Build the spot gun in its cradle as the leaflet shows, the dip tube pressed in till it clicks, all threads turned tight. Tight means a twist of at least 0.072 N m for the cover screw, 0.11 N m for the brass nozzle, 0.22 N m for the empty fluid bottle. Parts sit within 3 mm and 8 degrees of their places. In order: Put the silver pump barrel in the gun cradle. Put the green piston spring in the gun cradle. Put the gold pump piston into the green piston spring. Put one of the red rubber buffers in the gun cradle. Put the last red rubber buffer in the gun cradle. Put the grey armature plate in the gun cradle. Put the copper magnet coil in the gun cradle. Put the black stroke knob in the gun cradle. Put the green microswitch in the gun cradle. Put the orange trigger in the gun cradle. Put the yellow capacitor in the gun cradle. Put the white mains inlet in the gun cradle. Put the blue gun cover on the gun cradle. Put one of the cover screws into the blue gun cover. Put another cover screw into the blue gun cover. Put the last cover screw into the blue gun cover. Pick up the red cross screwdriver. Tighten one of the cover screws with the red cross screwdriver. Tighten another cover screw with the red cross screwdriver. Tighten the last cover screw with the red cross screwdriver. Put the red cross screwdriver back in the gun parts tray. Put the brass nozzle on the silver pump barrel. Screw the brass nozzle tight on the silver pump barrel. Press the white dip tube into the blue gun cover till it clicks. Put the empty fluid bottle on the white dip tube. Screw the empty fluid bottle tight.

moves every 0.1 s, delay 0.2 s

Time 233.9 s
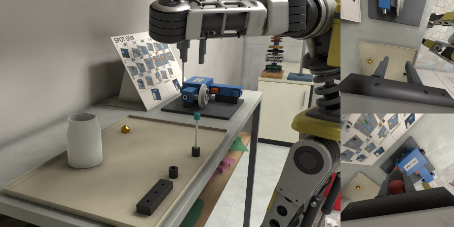C518 R511541584500600500574500568029e583490591 L516543517500600500588500452046e496509450

R500500500500441500500
R500500500500442500500
R500501499500442500500e500502500
R500500500500441500500
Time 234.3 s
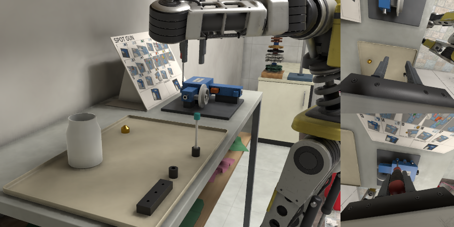C518 R511541584500600499494501600029e583491592 L516543517500600500588500452046e496509450

R500499500500441500500
R500500500499441500500
R500500500499442500500e501500499
R500500500500442501500
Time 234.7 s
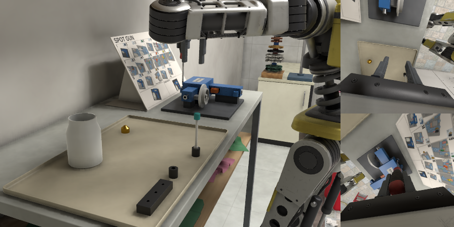C518 R511541584500600499418501557029e583493592 L516543517500600500588500452046e496509450

R500499500500441501500
R500501500500441500500
R500502500500446500500e500502499
R500505500500469500500
